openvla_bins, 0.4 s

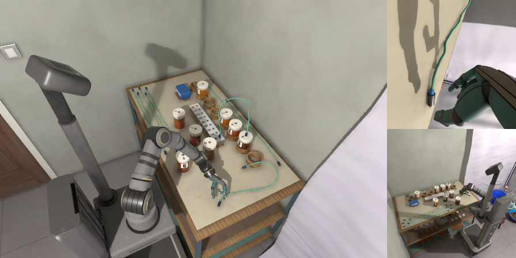R 129 345 1236, -7 100 -5, 99 6 -15, 25, tips 12 14 105, 13 66 106, 6 36 62. Base. Camera 1187, 0 -68 -73

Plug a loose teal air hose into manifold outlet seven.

121 126 127 128 135 138 56 129 133 128 128 124 128 128 128 128 128 128 128
